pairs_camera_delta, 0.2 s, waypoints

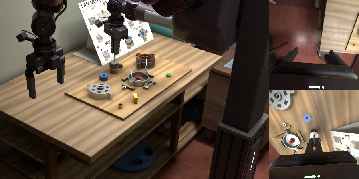R -85 -167 1943, -5 86 50, -63 -42 65, 8. L -270 -9 1383, -5 86 50, 57 -38 72, 110. Base. Camera 953, 6 -86 -50

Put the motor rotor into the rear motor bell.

R: position x=+0 y=-6 z=-3 rotation rx=+0.1 ry=+0.0 rz=+0.1 grip=-7 | L: position x=+0 y=+0 z=+0 | base forward=+0 left=+0 turn_left=+0.0
